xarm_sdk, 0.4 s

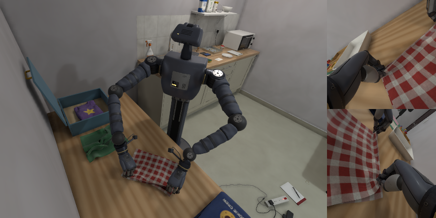R 658 -107 824, 17 1 -98, 46 88 9, 0, tips 13 46 123, 22 51 126, 3 49 127, -12 47 122, -28 49 109. L 659 135 824, 16 -9 -98, -96 21 -17, 0, tips 15 -43 124, 22 -51 126, 5 -47 125, -13 -46 122, -28 -49 109. Base. Camera 1068 160 1690, -76 -20 -62, -32 94 9
right.set_servo_cartesian([658.2, -107.3, 823.7, 175.0, 8.6, 151.7])
right.set_gripper_position(0)
right.move_thumb(13.4, 45.9, 122.6)
right.move_index(21.8, 51.0, 125.9)
right.move_middle(2.8, 49.3, 126.9)
right.move_ring(-12.4, 47.1, 121.7)
right.move_little(-28.0, 48.5, 109.3)
left.set_servo_cartesian([658.5, 134.7, 824.3, -170.0, -2.9, -102.8])
left.set_gripper_position(0)
left.move_thumb(14.7, -43.2, 123.7)
left.move_index(22.3, -51.3, 126.0)
left.move_middle(5.0, -46.7, 125.1)
left.move_ring(-12.7, -46.5, 121.8)
left.move_little(-27.8, -49.3, 109.3)
base.move(0.0, 0.0, 0.0)

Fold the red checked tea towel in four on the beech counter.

right.set_servo_cartesian([662.8, -112.3, 822.5, 175.7, 7.7, 151.8])
right.move_thumb(15.4, 41.9, 122.6)
right.move_index(20.9, 54.9, 124.9)
right.move_middle(3.6, 60.2, 126.9)
right.move_ring(-12.4, 58.1, 121.7)
right.move_little(-28.9, 60.6, 110.3)
left.set_servo_cartesian([662.4, 135.9, 822.7, -171.3, -2.3, -102.7])
left.set_gripper_position(5)
left.move_thumb(15.6, -42.2, 121.7)
left.move_index(21.2, -56.4, 125.0)
left.move_middle(4.0, -55.7, 124.1)
left.move_ring(-13.7, -59.6, 121.8)
left.move_little(-28.8, -62.3, 110.3)
base.move(-0.1, 0.0, 0.0)
